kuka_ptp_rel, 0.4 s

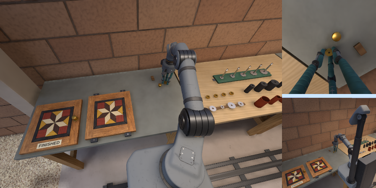R joints 34 -25 68 52 -19 71 -29, 683 -165 15, 0 0 -100, 0 100 0, 29. Torso joints 781. Base. Head -10 52. Camera 14 156 768, 61 -11 -79, -17 -99 0

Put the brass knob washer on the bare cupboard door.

PTP_REL {A1 3.10, A2 -6.14, A3 -6.36, A4 5.92, A5 -0.33, A6 0.96, A7 7.22}
GRIP(24.0)
